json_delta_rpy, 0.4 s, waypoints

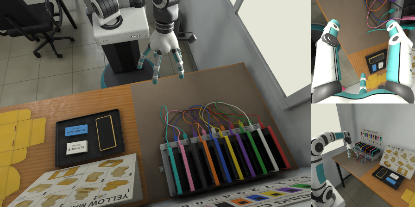R 545 214 1071, 27 -8 -96, 39 -90 19, 158, tips 0 -90 147, 85 -27 147, 53 73 147, -53 73 147, -85 -27 147. Base. Camera 920 128 1599, -39 5 -92, 18 98 -2

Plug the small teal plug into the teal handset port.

{"done": true}
